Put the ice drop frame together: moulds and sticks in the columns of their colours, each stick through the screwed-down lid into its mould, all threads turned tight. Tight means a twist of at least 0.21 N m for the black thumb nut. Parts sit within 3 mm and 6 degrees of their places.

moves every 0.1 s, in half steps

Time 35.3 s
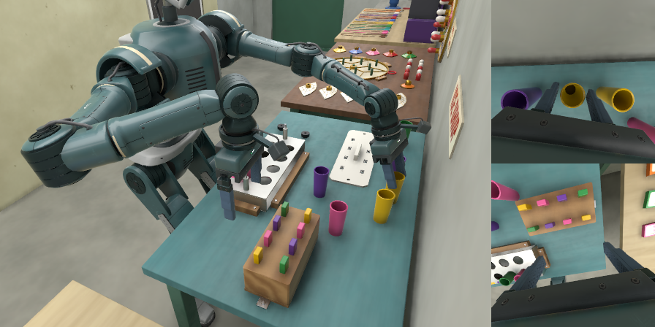C535 R492606377500600500457500410110e421567362 L594641425528593475434500425053e541579503

hold
hold
L500498500500500500484
hold
hold
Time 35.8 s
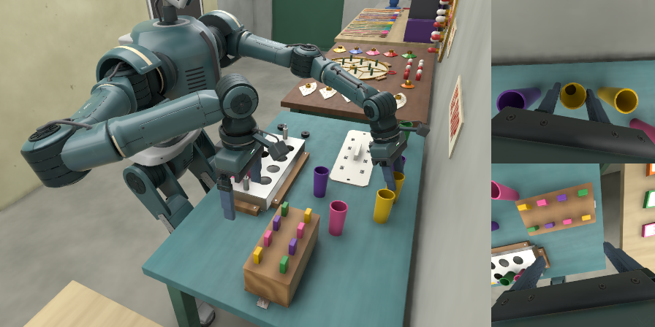C535 R492606377500600500457500410110e421567362 L594642425528593476434500425047e541580503

hold
L500498500
L496488502
L489476509
L472472526500498500500e530476554
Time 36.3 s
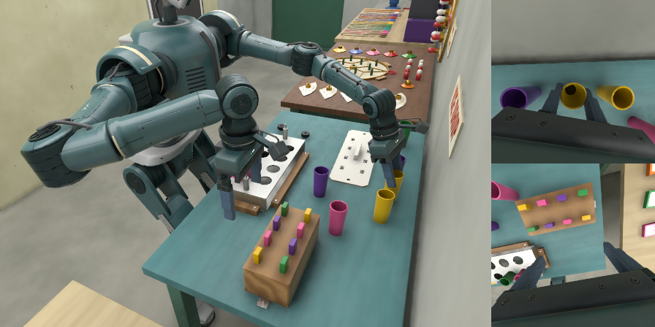C535 R492606377500600500457500410110e421567362 L593639426528593475434500425040e543578506

L454474542500494500500e537474571
L436474556500492500500e536474581
L426474563500492500500e531474581
L422476567500492500500
L422478567502490501500
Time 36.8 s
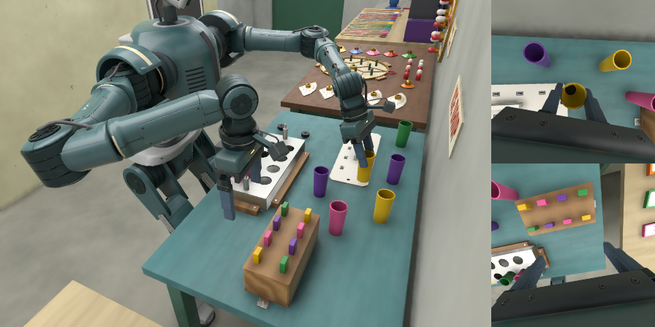C535 R492606377500600500457500410110e421567362 L575631440530592477439500421040e551571527

L420478569502490501500
L420480566502490501500
L419480568500488500500e504482545
L422482567500488500500e502480541
L420484569502490501500
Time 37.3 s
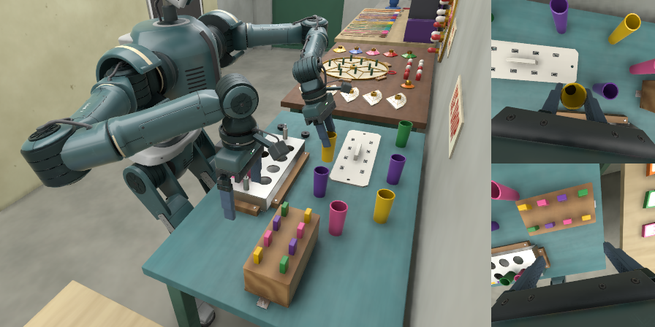C535 R492606377500600500457500410110e421567362 L553625458532592479447500415040e553567542

L420486569502490501500
L419488568502490501500
L422490565500492500500
L434494556500492500500
L447500544e499496502
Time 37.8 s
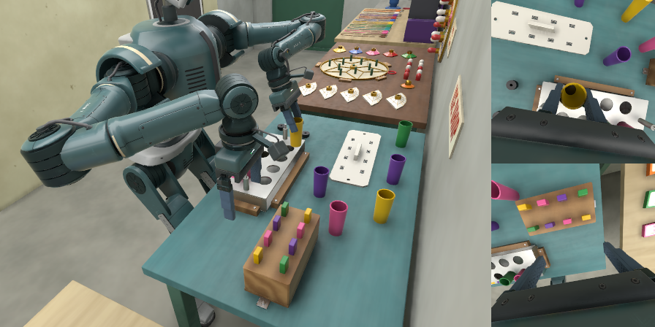C535 R492606377500600500457500410110e421567362 L531622475534592482454499411040e553566548

L467512527
L487522510502498501500
L496518505
L500506500
hold
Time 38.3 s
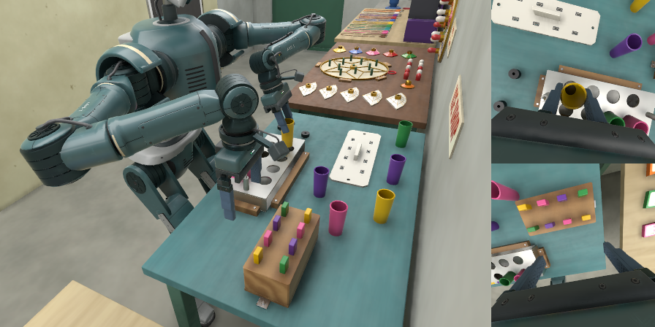C535 R492606377500600500457500410110e421567362 L527625479533593483456500410040e553567548

hold
L500500500
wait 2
L501516498
L503532497
L503550497
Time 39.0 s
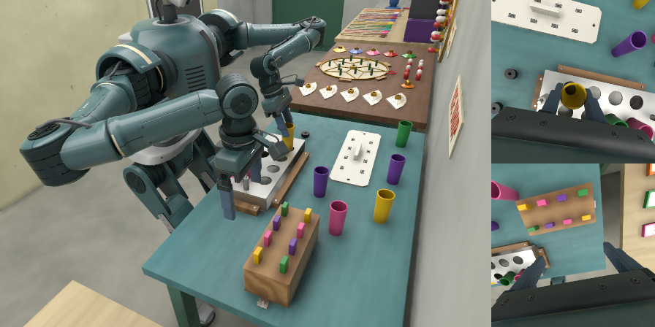C535 R492606377500600500457500410110e421567362 L527630479533593484456500410040e553570548

L501558498
L500548500
L500532500
hold
L500504500
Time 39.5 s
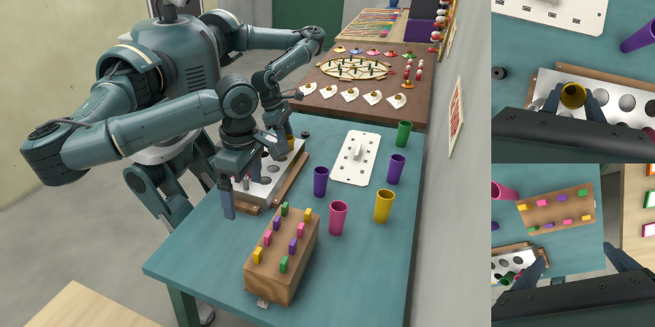C535 R492606377500600500457500410110e421567362 L527640479533593484456500410040e552576547

hold
L500500500
L500500500500500500514
hold
hold
hold
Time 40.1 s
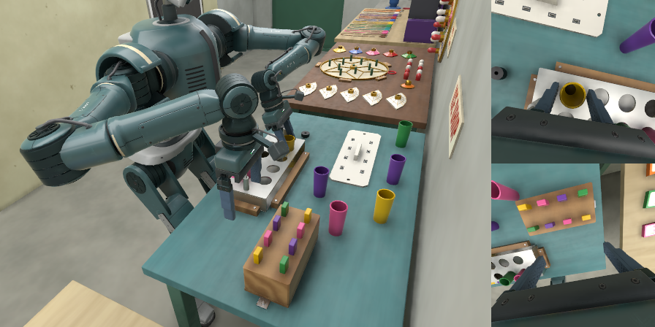C535 R492606377500600500457500410110e421567362 L527640479533593484456500410054e552576548

L500496500e501490498
L500480500
L500464500
L507460498
L521464491
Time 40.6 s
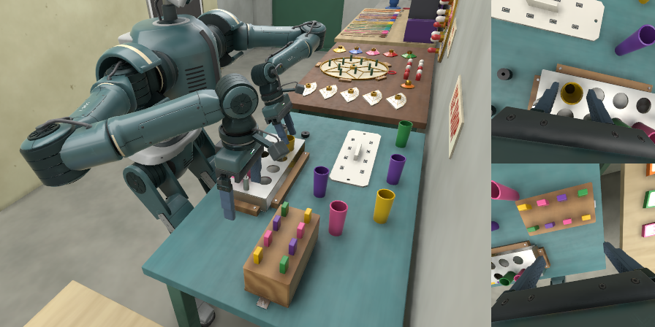C535 R492606377500600500457500410110e421567362 L528633478533593483456500410054e553572548

L549472479
L575480467
L590486459e502486507
L596490455e500486494
L599492455e500490487
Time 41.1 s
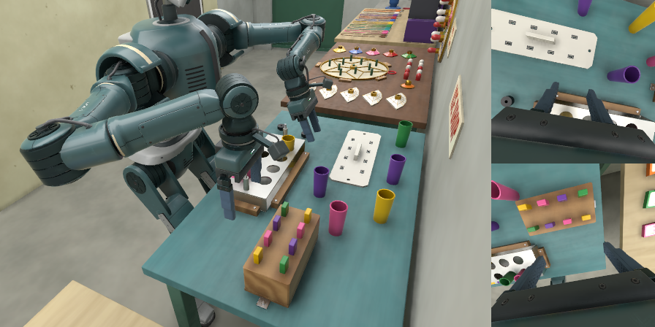C535 R492606377500600500457500410110e421567362 L548628470533593484456500410054e553568549

L599492455
L599492455
L597496454
L597498454e499500457
L596500455500500500500e498498453
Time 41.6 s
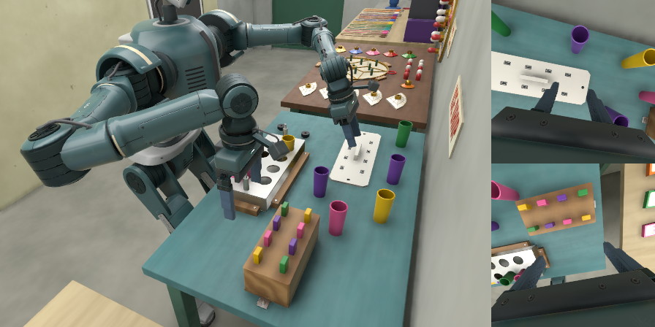C535 R492606377500600500457500410110e421567362 L576627458533593484456500410054e553568541

L599502455
L596506455
L583510461
L568512466
L541518480
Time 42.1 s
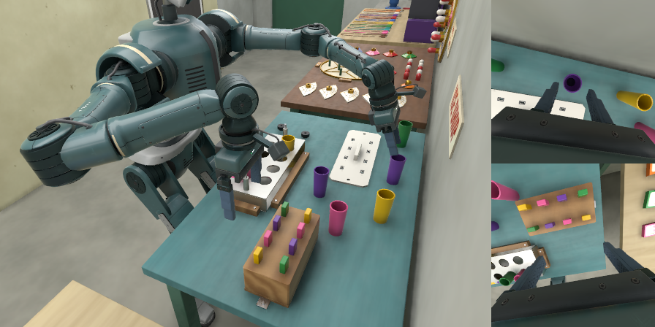C535 R492606377500600500457500410110e421567362 L600628448534593484456500410054e551571524

L516522490
L504514495
L500506500499500502500
hold
L499502502500500500500
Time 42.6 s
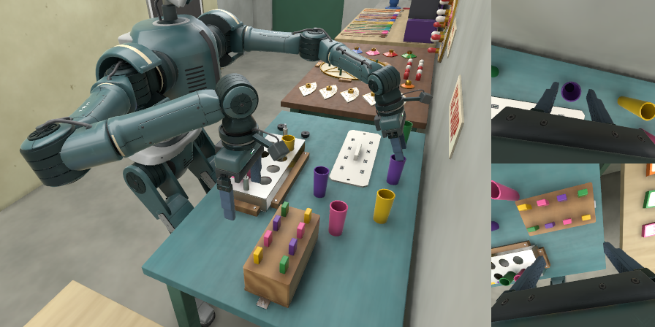C535 R492606377500600500457500410110e421567362 L603632447533593483456500410054e550573522

hold
L500500500
hold
hold
L502522501
L503544500
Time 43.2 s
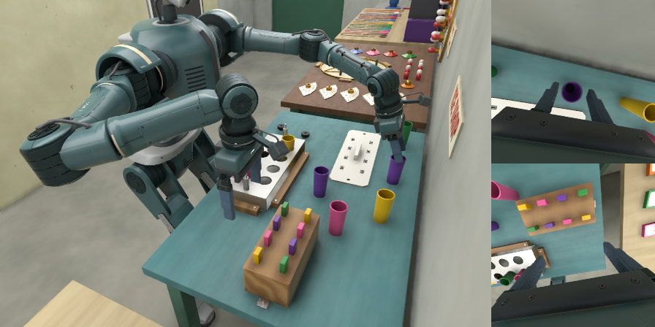C535 R492606377500600500457500410110e421567362 L603635447533593484456500410054e550574522

L503548500
L500538500e498512493
L500522500
hold
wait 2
L500500500500500500484
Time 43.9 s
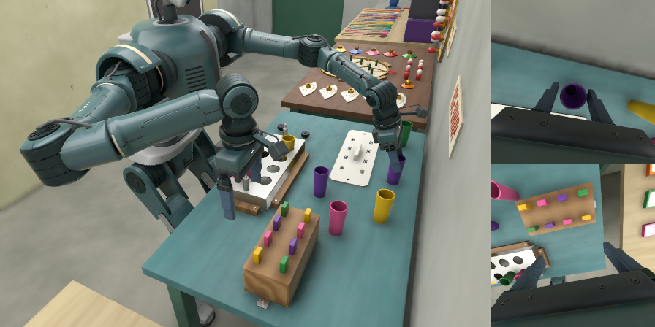C535 R492606377500600500457500410110e421567362 L603642447534593484456500410054e549577520

hold
hold
hold
hold
hold
L497494500500500500497
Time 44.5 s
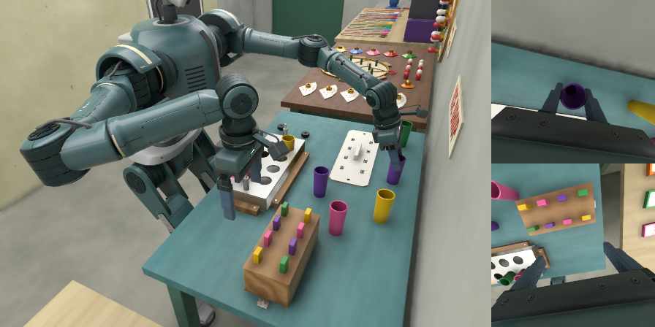C535 R492606377500600500457500410110e421567362 L603642447534593484456500410040e549577521

L493482502
L475472508
L449468514
L424470519
L410472523
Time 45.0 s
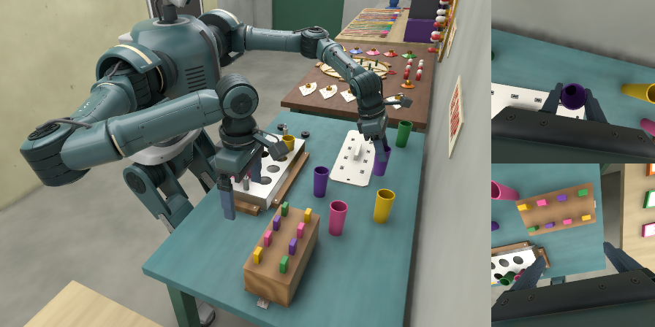C535 R492606377500600500457500410110e421567362 L590634450534593483456500410040e551573529

L403474525e508474549
L403476525
L400476525
L400478525500500500500
L400480525
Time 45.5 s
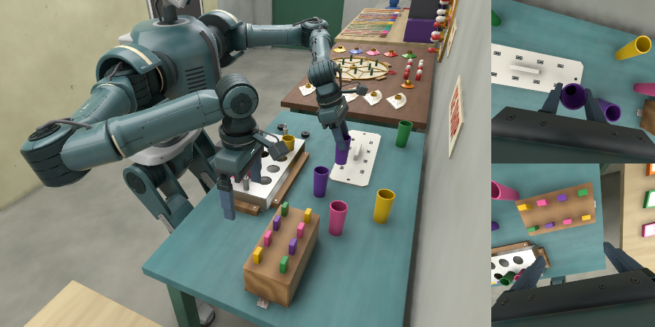C535 R492606377500600500457500410110e421567362 L562627456534593483456499410040e553568539

L400480525e500482506
Re497500500 L401482524e500484494
L401484524503500500500e499484486
L400486525
L401486524500500500500
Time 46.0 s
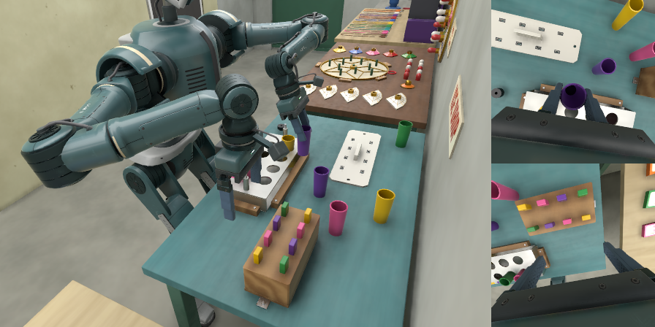C535 R492606377500600500457500410110e421567362 L534622462534593483456500410040e553564537

L409492520
L429498516
L454508511
L476520506
L493520502
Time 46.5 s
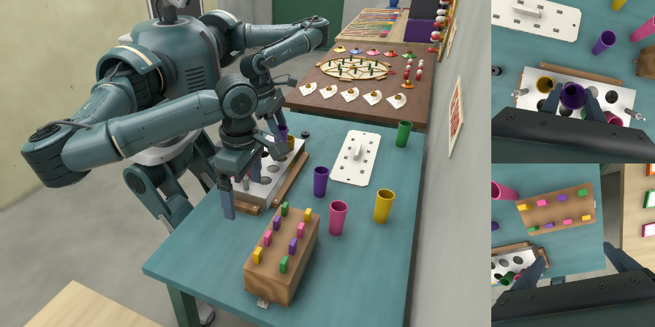C535 R492606377500600500457500410110e421567362 L520624465533593483456500410040e552566530

hold
hold
L500500500
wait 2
L501518498
L501536496
Re500498500 L500552497e498524493
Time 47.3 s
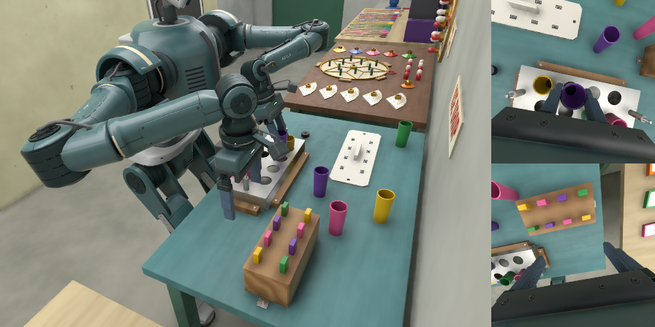C535 R492606377500600500457500410110e421567362 L520628465533593483456500410040e552569529

L500562500e498528496
L500552500
L500532500
L500514500
hold
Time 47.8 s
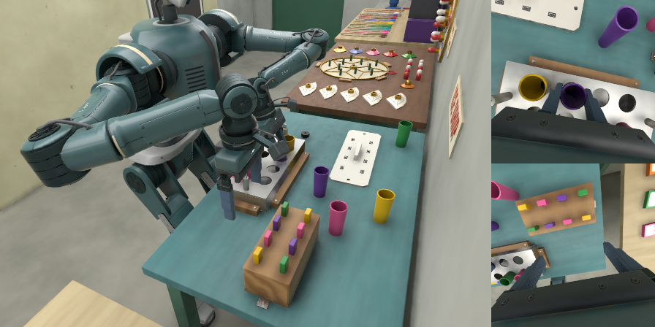C535 R492606377500600500457500410110e421567362 L520640465533593483455500410040e551574529

hold
hold
L500500500500500500513
hold
hold
hold
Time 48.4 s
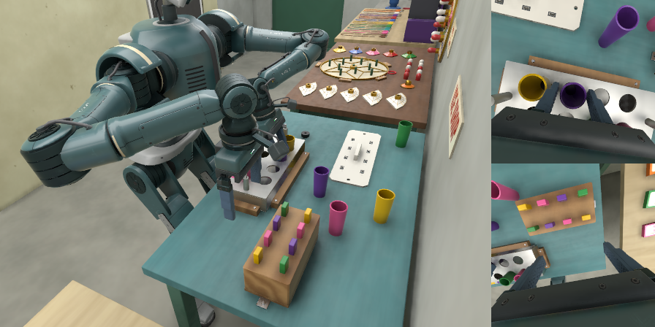C535 R492606377500600500457500410110e421567362 L520640465533593483455500410053e551575528

L500490500
L500474500
L504460501
L510456503
L532460509502500501500
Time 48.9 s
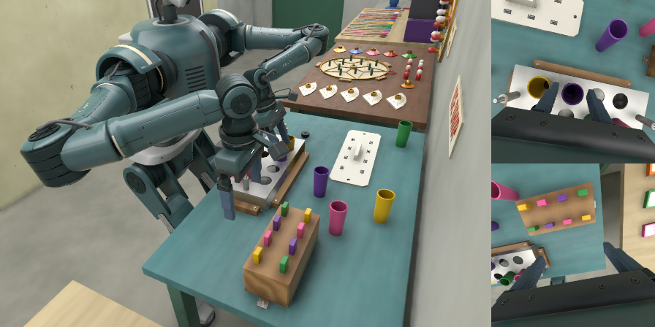C535 R492606377500600500457500410110e421567362 L521632465533593483455500410053e552570530

L563470519
L586478526502500504500
L594484528502500504500e503482586
L597490528502500504500e498484577
L596492526503500505500
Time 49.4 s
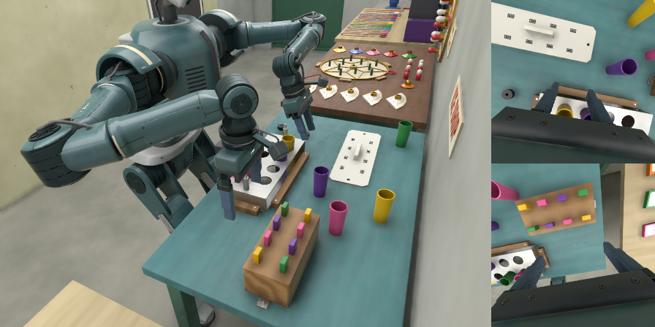C535 R492606377500600500457500410110e421567362 L544626472530594484455500410053e553565550

L597494528
L597496528502500504500
L597496528503500505500
L597498528503500505500
L599500526502500504500
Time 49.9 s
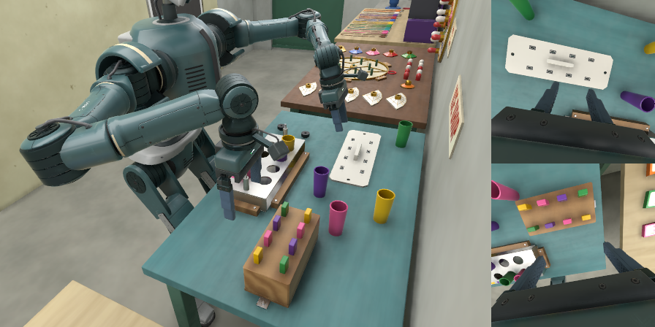C535 R492606377500600500457500410110e421567362 L571625480526596487456500410053e551566561

L597500528502500504500
Re500500500 L596500526502500504500e500498497
L599500526503500503500e503498487
L599502526503500503500e504500480
L596504526502500504500
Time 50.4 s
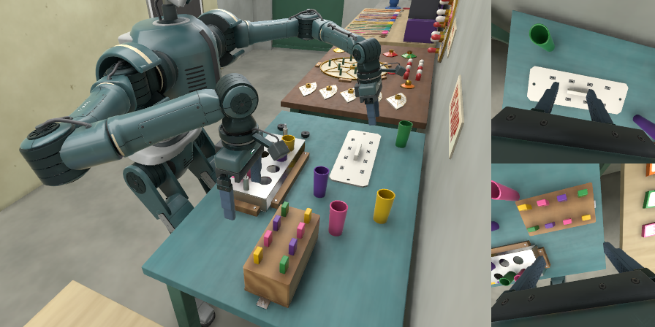C535 R492606377500600500457500410110e421567362 L598626488522597489456500410053e551566560

L597504528502500504500
L599506526502500504500
L591510522
L578512519502500501500
L554516514
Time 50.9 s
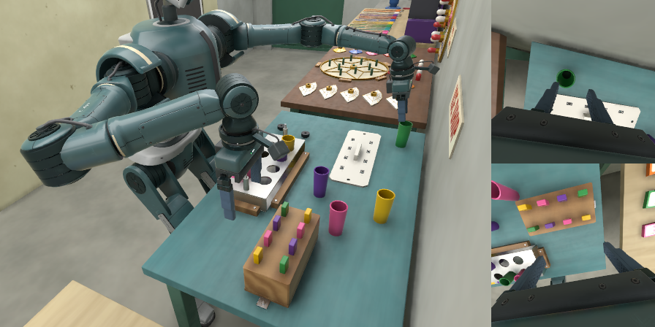C535 R492606377500600500457500410110e421567362 L623628496518598490456499410053e553569545

L526520506
L509518502
L503510500
hold
hold
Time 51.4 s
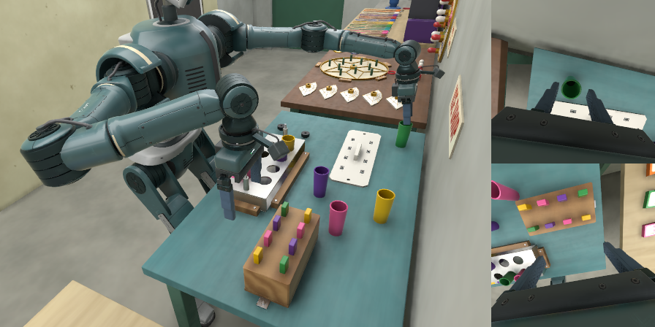C535 R492606377500600500457500410110e421567362 L627632497519598491456500410053e553572541

hold
hold
L502522501
L502544504
L503550503
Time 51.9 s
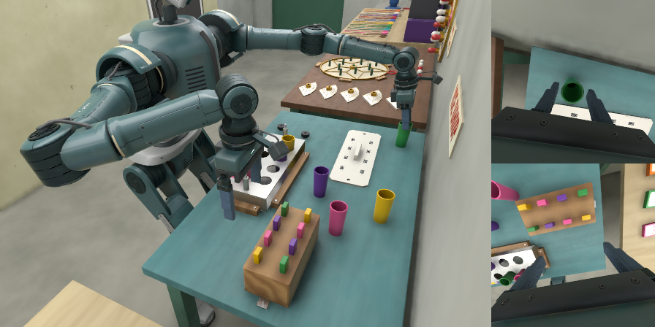C535 R492606377500600500457500410110e421567362 L627638498519598491456500410053e553574540

L503538500
L498522499
hold
hold
L500500500
L500500500500500500484
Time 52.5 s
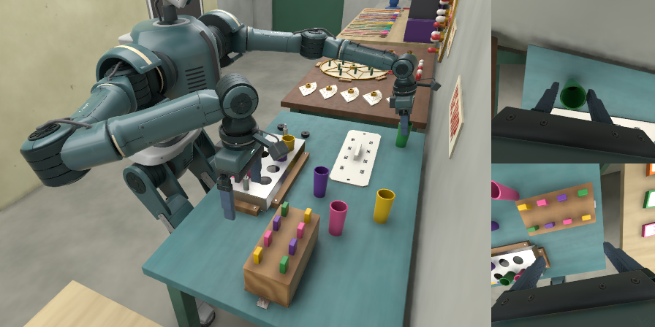C535 R492606377500600500457500410110e421567362 L627642498519598491456500410053e552577539

hold
hold
hold
L501498498
L502490494
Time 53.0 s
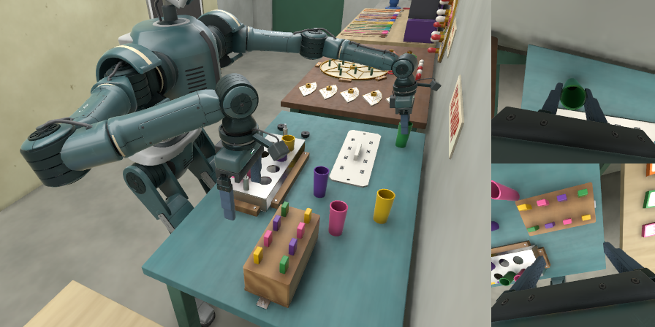C535 R492606377500600500457500410110e421567362 L627642498519598491456500410040e552577539

L500478487
L481472473e503478505
L454472458
L428474455
L411476453
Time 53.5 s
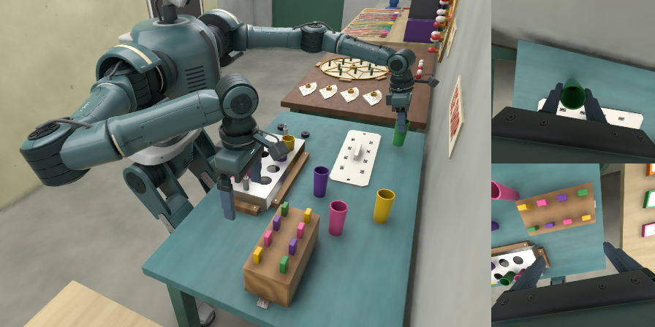C535 R492606377500600500457500410110e421567362 L618635489519598491456500410040e553572544

L403478454
L400478454e502478523
L400482457
L400482460502500501500
L400484460
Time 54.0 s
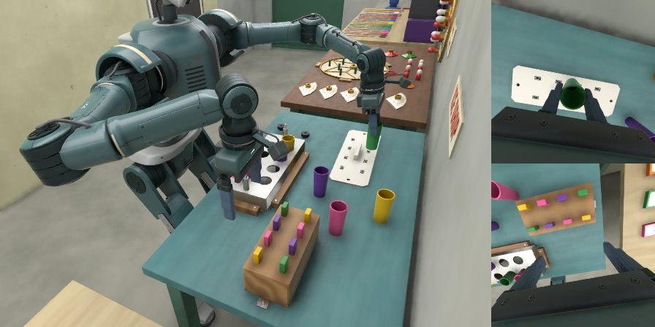C535 R492606377500600500457500410110e421567362 L591629476519598491456500410040e553567550

L399484459500500500500
L399484461e500484484
L399486464
L398486463
L398488463
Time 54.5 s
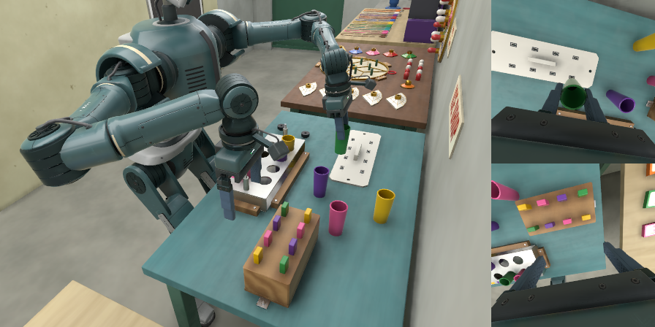C535 R492606377500600500457500410110e421567362 L563625465519598491456500410040e553564544

L396488464500500500500
L397490467e496488449
L398490469e493484444
L397492470
L393494472
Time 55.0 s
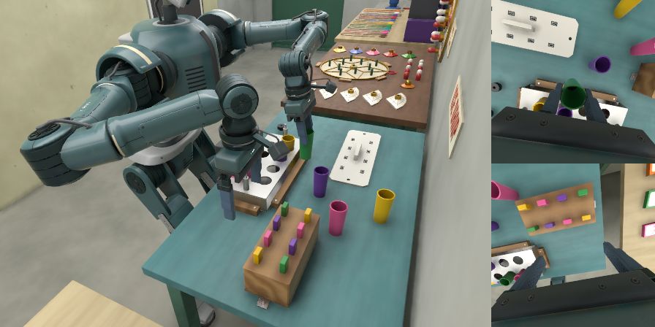C535 R492606377500600500457500410110e421567362 L535622455519598491456500410040e551561529

L398496479500500500500
L411500487
L431506494
L459514499
L483520501
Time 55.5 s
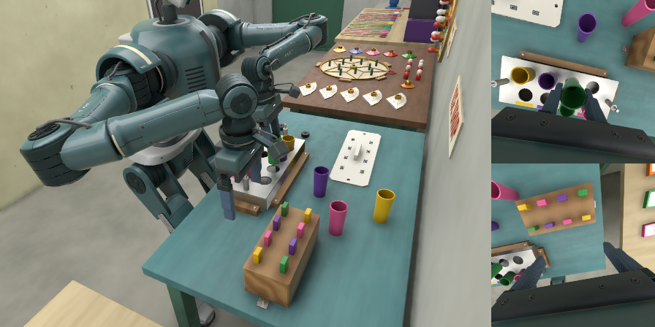C535 R492606377500600500457500410110e421567362 L513623451519598491456500410040e548561516

L496514502
hold
hold
hold
hold
L501516498
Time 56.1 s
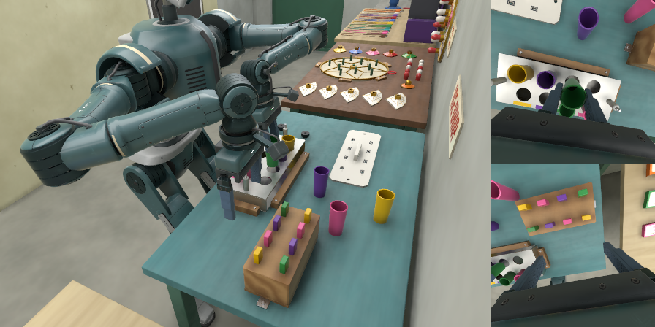C535 R492606377500600500457500410110e421567362 L513625451518598491456500410040e548562516

L503536497
L503554497e498524493
L501562498e500528494
L498552499e498526496
L498534499
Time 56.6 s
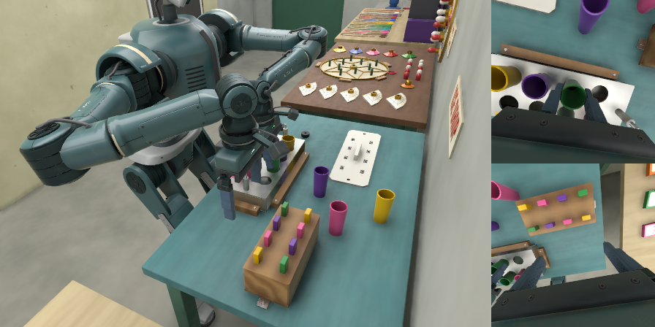C535 R492606377500600500457500410110e421566362 L513639451518598491456500410040e547569514

L500516500
hold
hold
R500500500500500500460 L500500500500500500513
R500500500500500500460
R500500500500500500460
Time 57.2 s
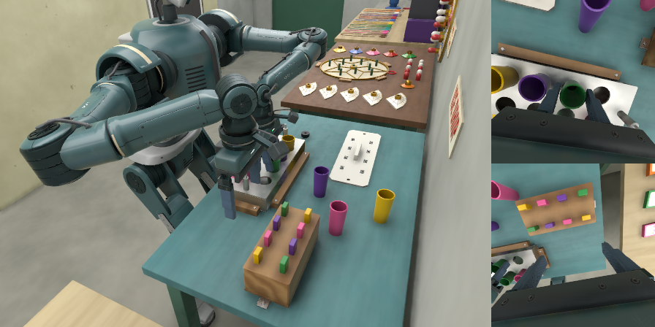C535 R492606377500600500457500410100e421567362 L513640451519598491456500410051e547570514

R500500500500500500460
R500500500500500500462
hold
hold
hold
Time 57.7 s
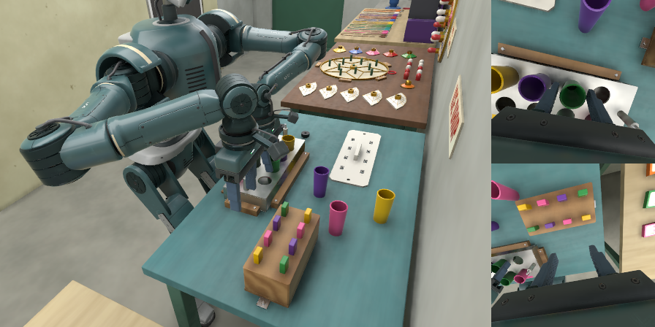C535 R492606377500600500457500410055e421567362 L513640451518598491456500410053e547570514

hold
hold
R502500501 L500496500
R511504512 L500482500
R522508527 L502466501
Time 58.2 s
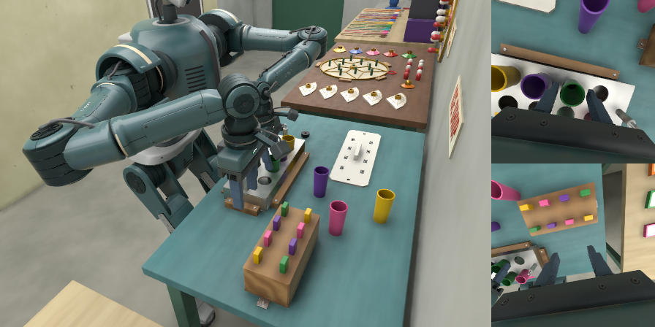C535 R494607379500600500457500410053e422567362 L513637451518598491456500410053e547569514

R539514546 L506460508
R556518564 L510460519
R565520571 L526464540500500503500
R567522573 L542470565502500504500
R567524575 L552472581503500505500e521480602
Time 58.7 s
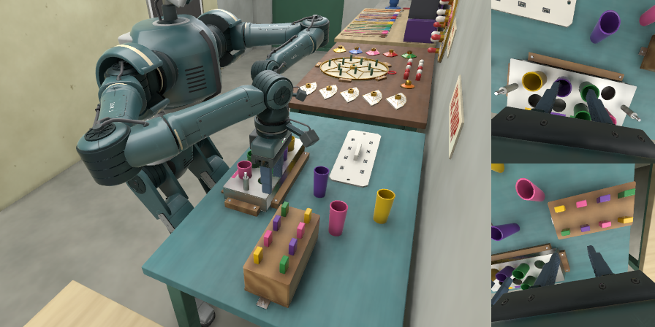C535 R510612397500600500457500410053e441568364 L520627462516598491456500410053e551564526

R566522574 L554474585503500505500e513478608
R565522571501502498500 L552476584505500507500
R567524573 L554476585505500507500
R567526573 L555478586505498507500
R564526573 L555478586505498507500
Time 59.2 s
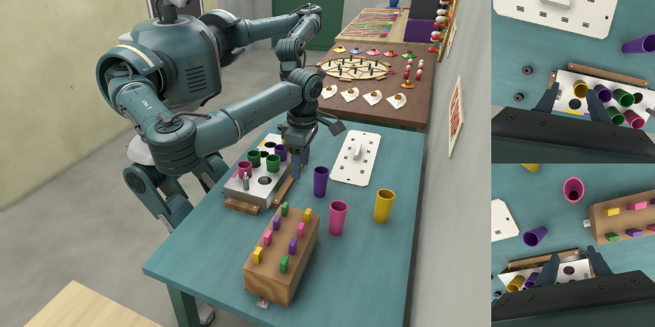C535 R528619417500600500456500410053e465571373 L535620486510599494456500410053e551561557

R564528573500500500500 L555478586505500507500
R564528570 L554480585505500507500
R556528561 L554480585505498507500e462500588
R544528548 L555478586505500507500e457498584
R525526529 L555480586505500507500e456500573
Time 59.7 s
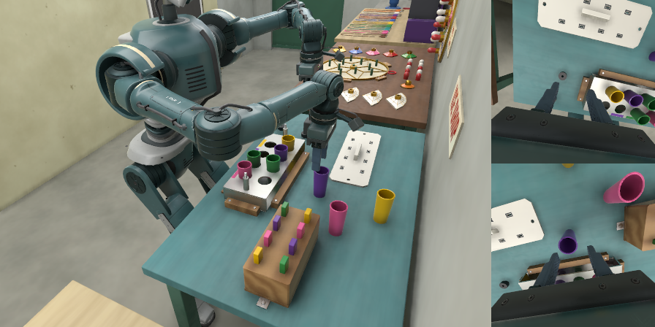C535 R543627433499600500456499410053e483575388 L550614510504600498456500410053e541561584

R511524512 L553482582503500505500
R503516503 L552480578503500505500
L545482570
L534488553503500503500
L523492535
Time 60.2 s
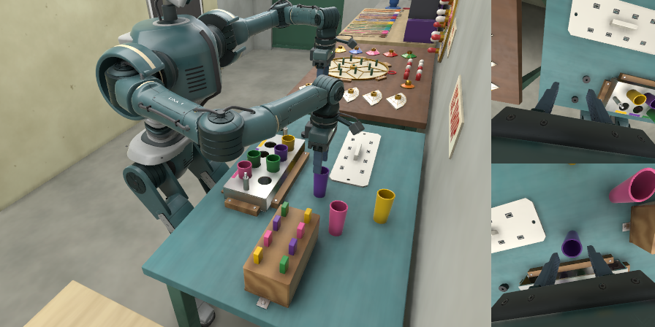C535 R544629434500600500456500410053e484576389 L561610529500600500456499410053e531563597

L511496515
hold
hold
hold
L500500500
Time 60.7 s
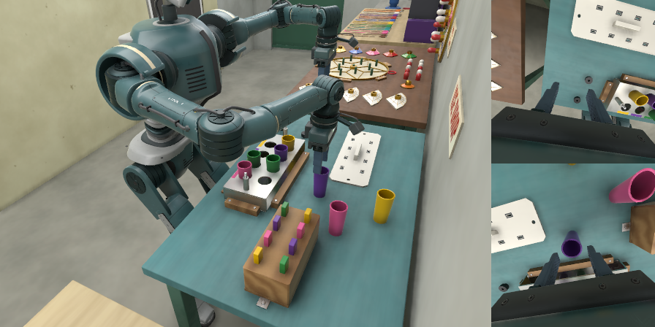C535 R544629434500600500456500410053e484576389 L562610530500600500456500410053e530563597

R503510500
R507532498
R507546498
R503544500
R502532501
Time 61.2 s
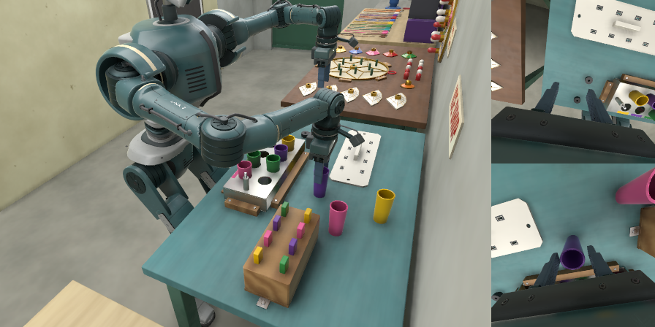C535 R545638433500600500456500410053e484580390 L562610530500600500456500410053e530563597

hold
R500502500
hold
hold
R500500500500500500484
hold
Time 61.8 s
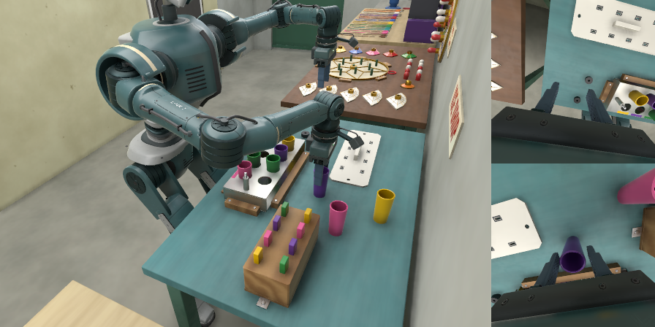C535 R545639433500600500456500410047e484581390 L562610530500600500457500410053e530563597

hold
hold
R499490502
R499474502500500500495
R491452508
